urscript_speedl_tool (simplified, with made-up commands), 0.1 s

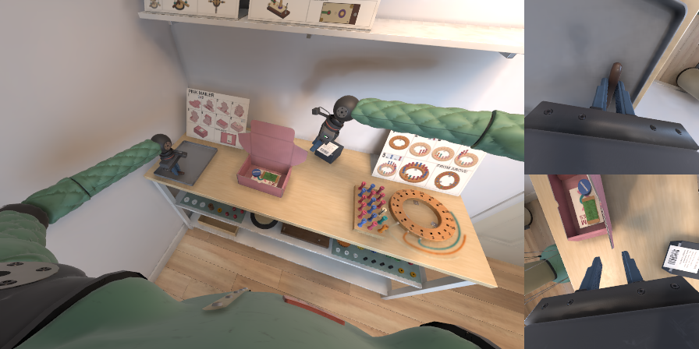R 234 548 613, -32 94 11, 38 2 92, 37. L -473 776 652, 0 100 0, -23 0 -97, 15. Head 8 50. Camera 800, 0 78 63, 100 0 0

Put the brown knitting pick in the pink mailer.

right: speedl(in_tool([0.001, 0.000, 0.000, 0.00, 0.00, 0.00]), a=5)
right: rq_move(170)
left: speedl(in_tool([0.202, -0.055, -0.138, 0.00, 0.00, 0.00]), a=5)
left: rq_move(239)
set_head([0.00, 0.00])
